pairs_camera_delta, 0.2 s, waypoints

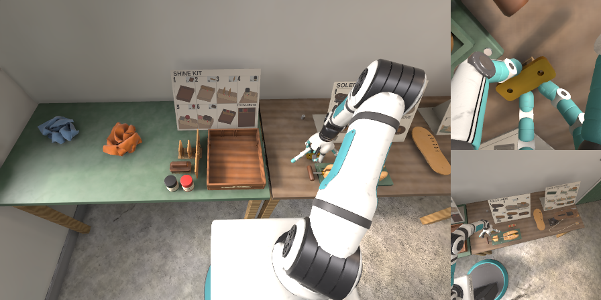R 423 24 1044, 0 54 84, -2 -84 54, 29, tips 0 -21 147, 109 -35 133, 13 19 147, -13 19 146, -110 -36 132. Base. Camera 917, 0 -54 -84

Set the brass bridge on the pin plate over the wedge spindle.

position x=+0 y=-5 z=-8 grip=-15 thumb thumb_x=+0 thumb_y=+10 thumb_z=-5 index index_x=-6 index_y=+2 index_z=+5 middle middle_x=-4 middle_y=-6 middle_z=-3 ring ring_x=+4 ring_y=-7 ring_z=-3 little little_x=+6 little_y=+2 little_z=+5
